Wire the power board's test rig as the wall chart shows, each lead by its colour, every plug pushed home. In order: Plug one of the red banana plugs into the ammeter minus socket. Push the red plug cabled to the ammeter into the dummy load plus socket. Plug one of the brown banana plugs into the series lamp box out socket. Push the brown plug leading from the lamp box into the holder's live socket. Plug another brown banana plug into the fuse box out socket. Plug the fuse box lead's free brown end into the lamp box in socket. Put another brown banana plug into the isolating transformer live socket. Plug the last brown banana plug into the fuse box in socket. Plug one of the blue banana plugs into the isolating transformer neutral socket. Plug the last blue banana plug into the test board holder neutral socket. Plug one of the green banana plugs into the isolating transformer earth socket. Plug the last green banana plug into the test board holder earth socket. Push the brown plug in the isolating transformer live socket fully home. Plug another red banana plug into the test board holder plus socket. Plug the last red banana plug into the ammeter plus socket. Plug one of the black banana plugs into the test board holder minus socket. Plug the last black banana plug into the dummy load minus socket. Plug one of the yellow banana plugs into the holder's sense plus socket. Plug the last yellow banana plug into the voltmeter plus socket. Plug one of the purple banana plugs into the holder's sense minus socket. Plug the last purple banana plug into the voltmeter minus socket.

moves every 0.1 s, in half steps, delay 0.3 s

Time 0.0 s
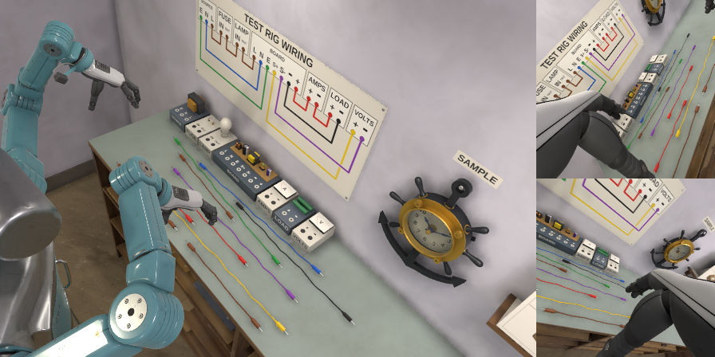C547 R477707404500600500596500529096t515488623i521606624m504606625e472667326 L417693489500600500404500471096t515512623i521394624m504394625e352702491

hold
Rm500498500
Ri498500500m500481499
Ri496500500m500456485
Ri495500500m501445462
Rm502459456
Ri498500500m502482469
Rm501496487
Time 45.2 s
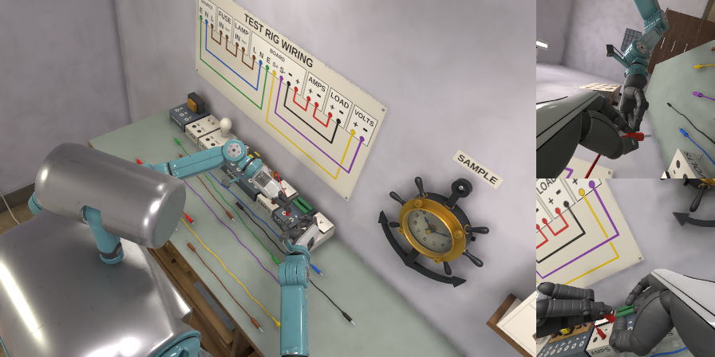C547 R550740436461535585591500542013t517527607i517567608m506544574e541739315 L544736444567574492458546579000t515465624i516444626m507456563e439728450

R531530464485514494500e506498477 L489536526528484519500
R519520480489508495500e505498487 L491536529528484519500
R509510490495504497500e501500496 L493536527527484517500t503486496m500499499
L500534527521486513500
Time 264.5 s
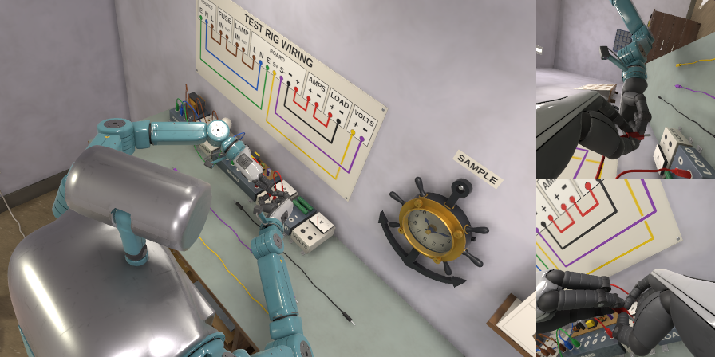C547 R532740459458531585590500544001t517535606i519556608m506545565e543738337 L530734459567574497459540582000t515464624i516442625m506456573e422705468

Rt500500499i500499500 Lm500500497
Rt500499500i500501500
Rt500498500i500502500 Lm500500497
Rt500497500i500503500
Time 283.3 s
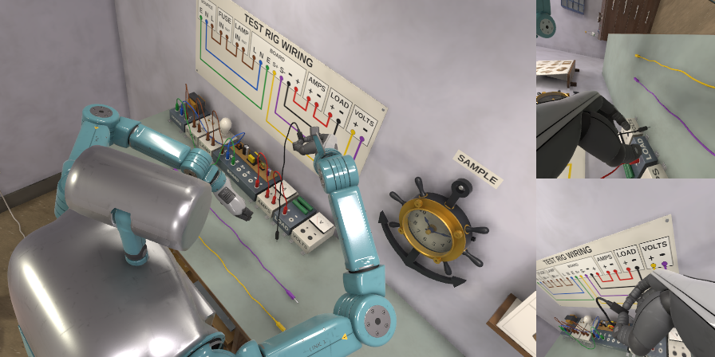C547 R541669442438549561574514565001t518535606i519557608m507544564e570683338 L514748446542583537434500575016t515475624i515431625m507456574e412696469

hold
hold
hold
hold
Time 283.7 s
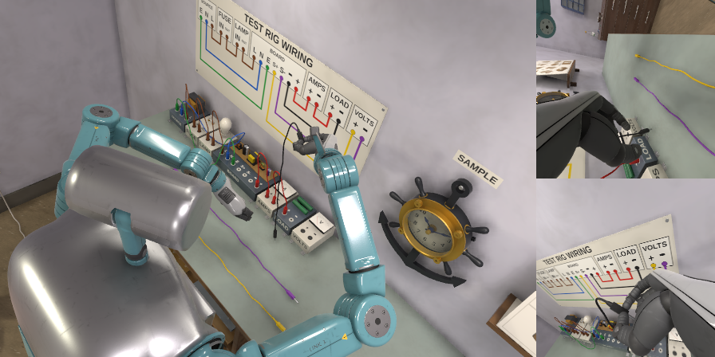C547 R541669442438549561574514565001t518535606i519557608m507544564e570683338 L514748446542583537434500575016t515475624i515431625m507456574e412696469

hold
hold
hold
hold
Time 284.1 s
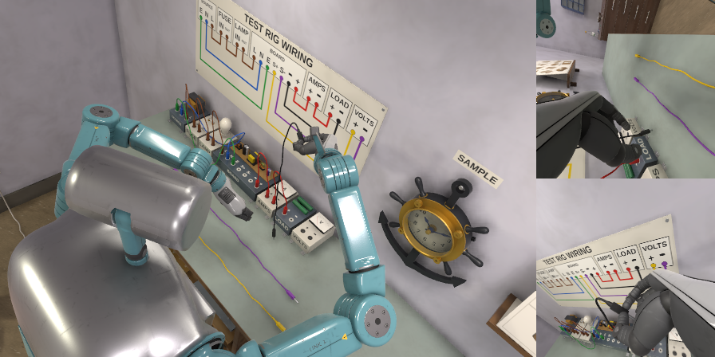C547 R541669442438549561574514565001t518535606i519557608m507544564e570683338 L514748446542583537434500575016t515475624i515431625m507456574e412696469

L514510501499504498500
L531522501495508495500t501493499i501508498m500500499
R502500500 L553542501488516489500t500499500i500502500m500500501
L569554503485520486500t501492498i501508498m499500500
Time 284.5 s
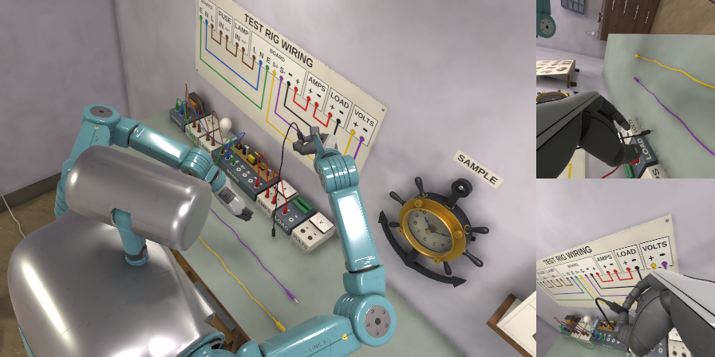C547 R541669442438549561574514565001t518535606i519557608m507544564e570683338 L514748446543583536434501576016t515475624i515431625m507456574e412696469

L573558504487518485500t501482495i502517495m500500497
L567558504491514487500t500498500i500502500m500501500
L554552505494510492500t499507502i498492502m500500501
L540542504i498488503
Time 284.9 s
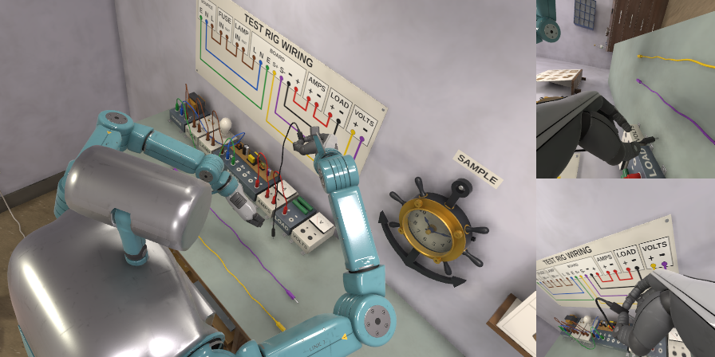C547 R542668442438549561574514565001t518535606i519557608m507544564e570683338 L526757446553582524444512582007t516469623i516438624m506456574e420700469

L528532503
L517526504
L511518505
L507512504
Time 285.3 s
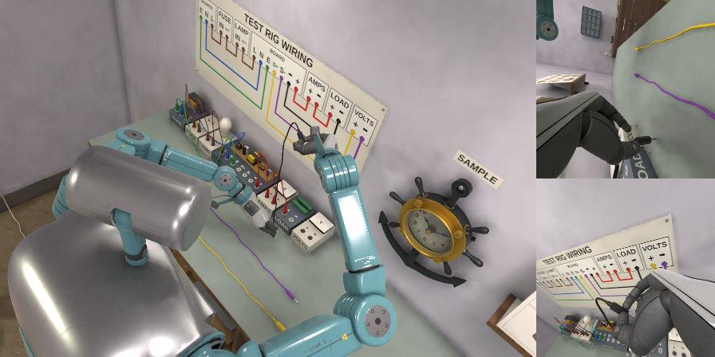C547 R542668442438549561575514565001t518535606i519557608m507544564e570683338 L537767447557580517450518584010t515471624i515435625m506456574e431711466

hold
hold
hold
L500498500503504505500t500495500i500504500
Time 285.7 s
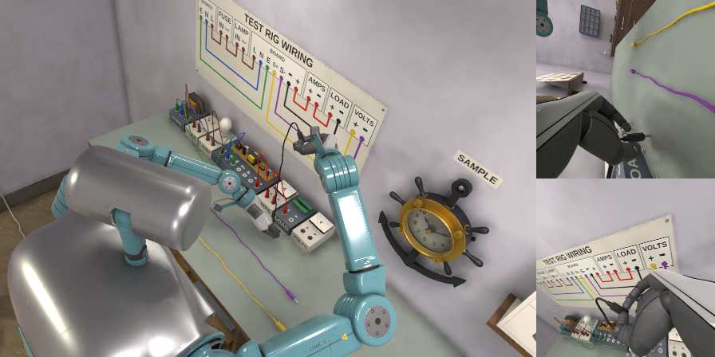C547 R542668442438549561574514565001t518535606i519557608m507544564e570683338 L540771448557580517450518585012t515472624i515434625m506456574e434714464

L501498502505510512500
Lt500495500i500504500
Lt500496500i500504500
Lt500496500i500504500
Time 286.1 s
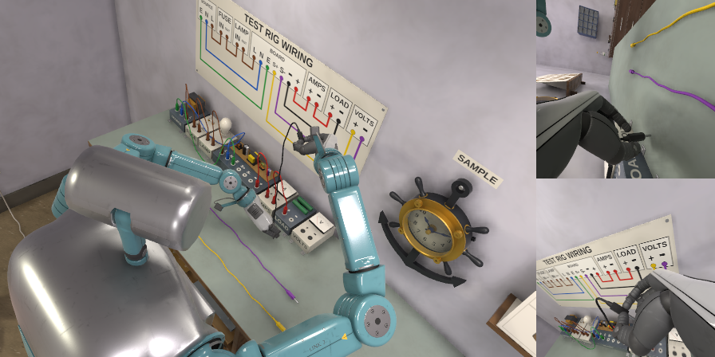C547 R542668442438549561574514565001t518535606i519557608m507544564e570683338 L540770448556581517451515586009t515470624i515436625m506456574e434714464

Lt500496500i500504500
Lt500496500i501505500
Lt500497499i500504499
Lt501491497i502509497m500500498
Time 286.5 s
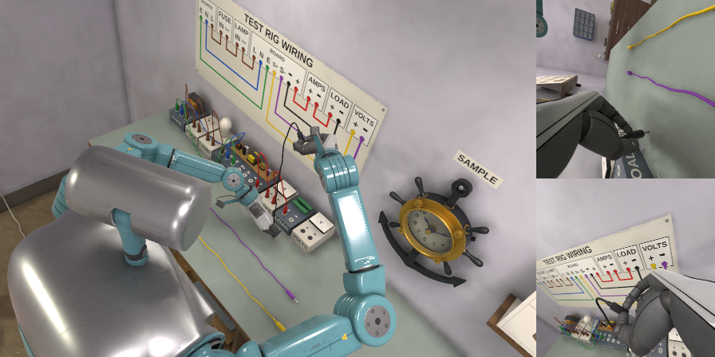C547 R542668442438549561574514565001t518535606i519557608m507544564e570683338 L540771448554582517453513587002t515465624i516440625m506456574e436713464

Lt501487495i502513495m500500497
Lt501486495i502514495m500500497
Lt501487496m500500497
Lm500500497
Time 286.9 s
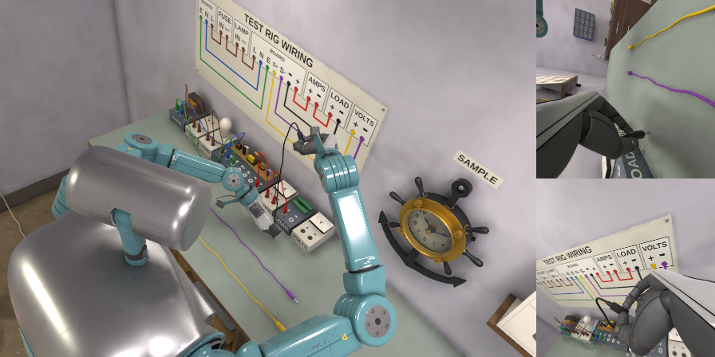C547 R542668442438549561574514565001t518535606i519557608m507544564e570683338 L540771448554582517453513587000t515464624i516442625m506456573e436713464

Lm500500497
R500502498
R501510496 L497492503m500500497
R504522491 L494484509501498502500
R506540485500502500500 L487470518503494503500
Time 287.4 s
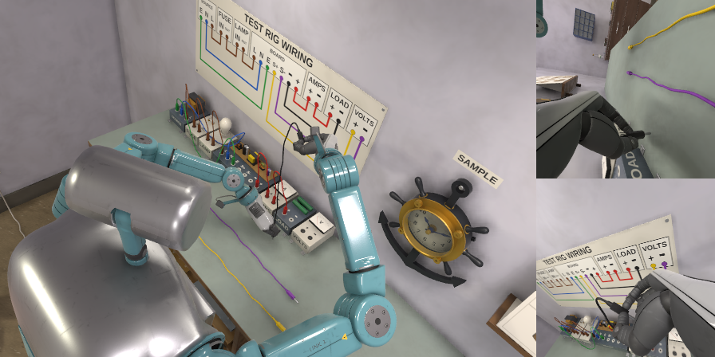C547 R542668442438549561574514565001t518535606i519557608m507544564e570683338 L540771448554582517453513587000t515464624i516443625m506456569e436713464

R510556478t500502499i500496497e512532466 L481462526503492503500m500500497e477462517
R512568474500504498500 L472460538503492503500e469462517
R515574471 L465464549503492503500e464468514
R513578470500504500500 L459472558505492503500
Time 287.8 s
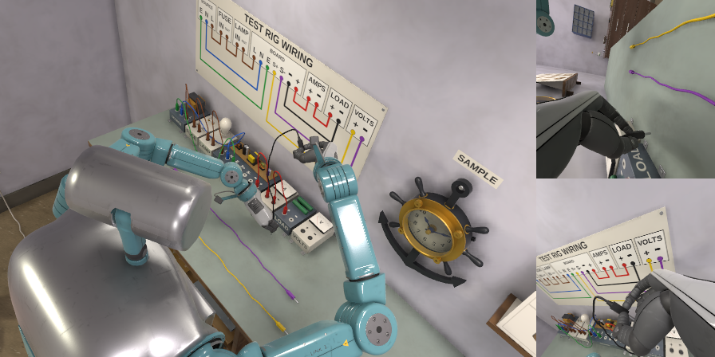C547 R543675440438549561575514565001t518535605i519557608m507544564e571687336 L538766451552583520450511586000t515464624i516443625m506456566e435710465

R513576470 L457476566505490503500
R513578472500504498500 L455480567503490503500
R512578478500506498500 L453482567503492503500
R505578487500508498500 L453484567505492503500
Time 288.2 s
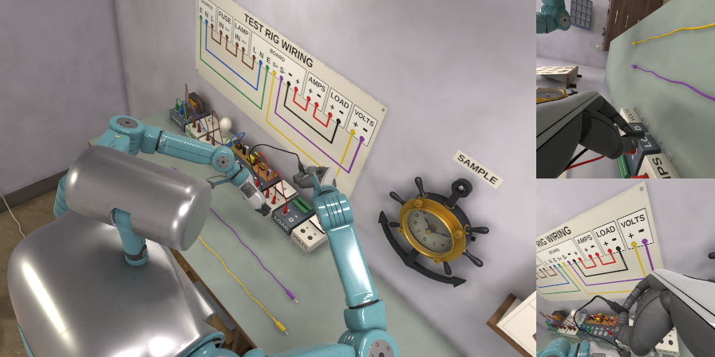C547 R546691434440549563577513563001t518535606i519556608m507544564e573696326 L530759462549583526445507583000t515464624i516443625m506456564e427703469

R499580498501510496500 L455482567505490503500
R492580506501514494500e483550496 L457482566505490503500e469480501
R488580514503518495500e476554504 L461484565505492503500e475482502
R486580517503518495500e469558511 L476492558504494501500e490492500
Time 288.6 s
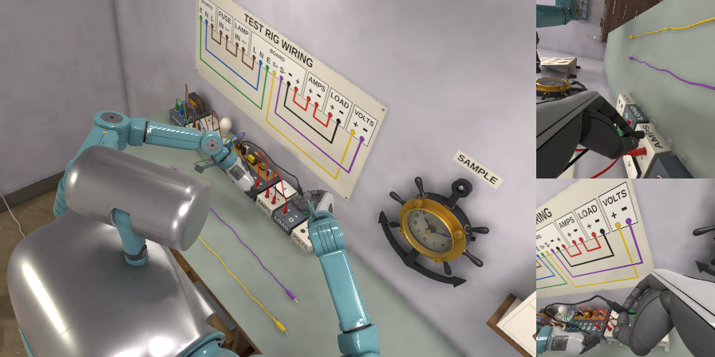C547 R548707430444550566580511559001t518535606i519556608m507544564e572707318 L520755476546583531439504579000t515464624i516443625m506456564e418700469

R485582519503518495500e462562513 L492500550502494500500
R487580518504518493500e458562512 L509508539
R487580518504518493500e454562511 L523514530
R489574518503518495500e454556511 L529516526
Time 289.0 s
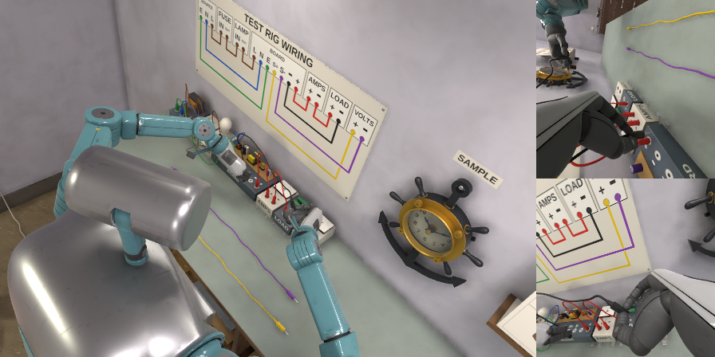C547 R545724433455550574587507549001t518535606i519556608m507544564e567718318 L513753490543583536435501576000t515464624i516443625m506456564e413697469

R490566516503516497500e456548510 L527516523
R491550510501512496500e467534508 L519512517
R492532506501506496500 L514508512
R497516503500504498500
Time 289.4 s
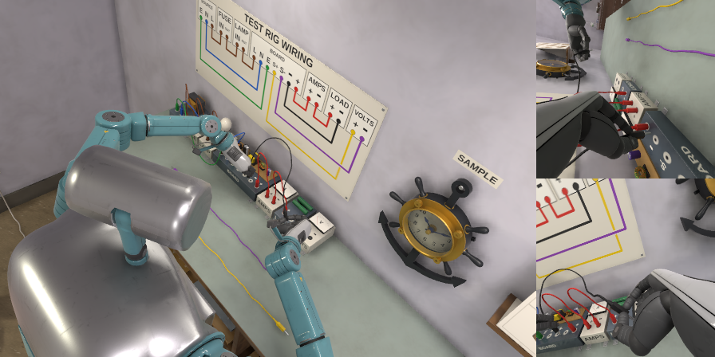C547 R543741437467550580593502538001t518535606i519556608m507544564e558731321 L518755496542583537434500575000t515464624i516443625m506456564e420699469

hold
hold
hold
L500504502
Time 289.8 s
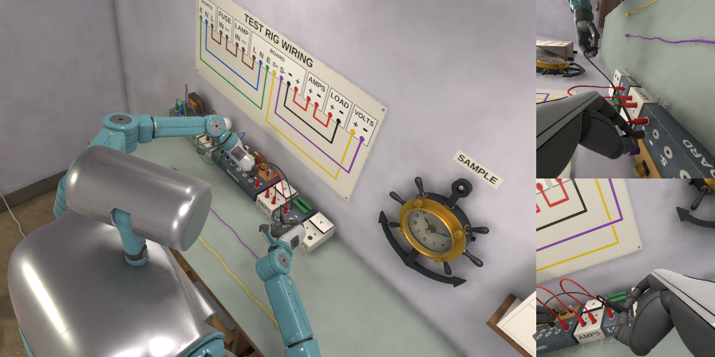C547 R542747439471550582594500533001t518535606i519556608m507544564e553736322 L520757498542583537434500575000t515464624i516443625m506456564e424701469

L499508504500500502500
L499510504498500501500
L500510502
L500510500
L500508500
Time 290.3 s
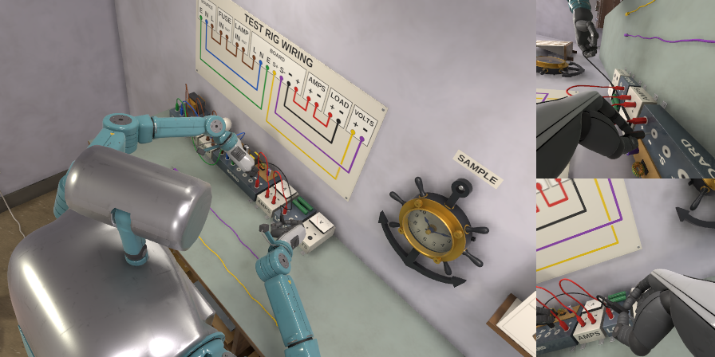C547 R542747439471550582594500533001t518535606i519556608m507544564e553736322 L520758499542583537434500575000t515463624i516443625m506456564e425701469

L500508500
L500506500
L500504500
hold
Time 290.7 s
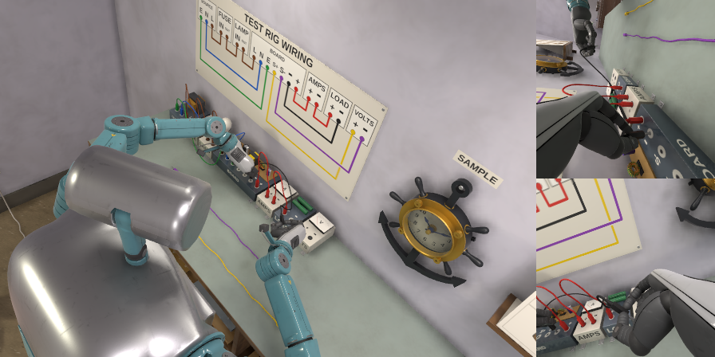C547 R543747439471550582594500533001t518535606i519556608m507544564e553736322 L520760499541584536434501575000t515463624i516443625m506456564e425703469

hold
Lt502484495i503516494m500499499
L498504500500500498500t503477491i504522490
Lt503476490i504523489
Li504524489
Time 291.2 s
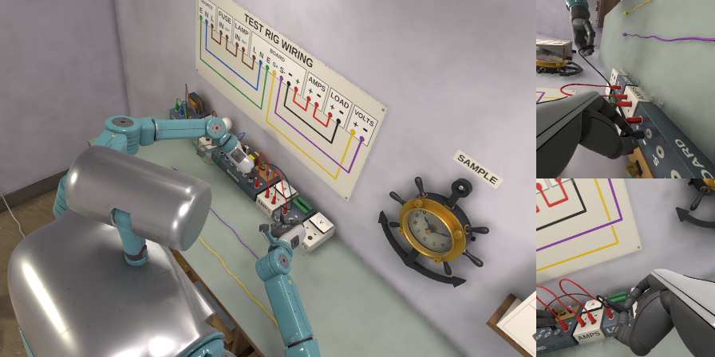C547 R543747438471550582594500533001t518535606i519556608m507544564e553736322 L520760499542584536434501575000t515463624i516443625m506456564e426703469

L500506502
L497510503
L498516501
L496520501
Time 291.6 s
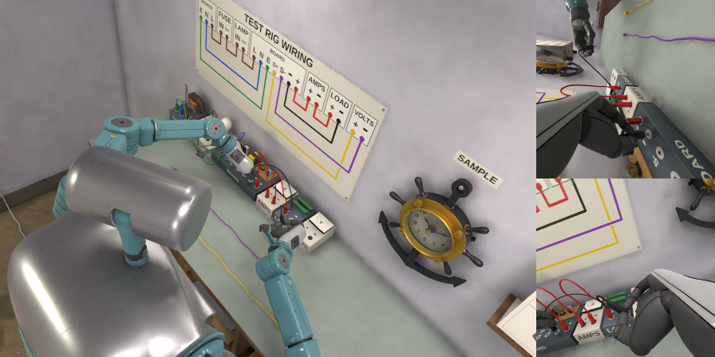C547 R543747438471550582594500533001t518535606i519556608m507544564e553736322 L520761499542583536434501575000t514462624i517443625m506455563e425703469

L496520501
L493522502
L493524502
L493524504
